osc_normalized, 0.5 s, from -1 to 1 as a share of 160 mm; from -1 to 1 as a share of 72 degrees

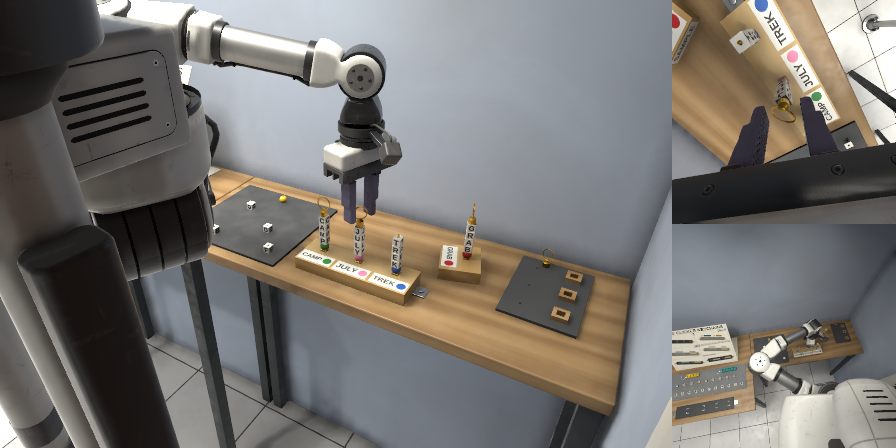R 610 26 924, -1 -1 -100, -98 19 0, 33. Base. Camera 50 -386 1323, 66 54 -52, 63 -77 -1

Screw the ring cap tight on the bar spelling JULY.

[-0.004, -0.001, -0.001, -0.002, 0.002, 0.344, 0.40, 0.000, 0.000, 0.000]
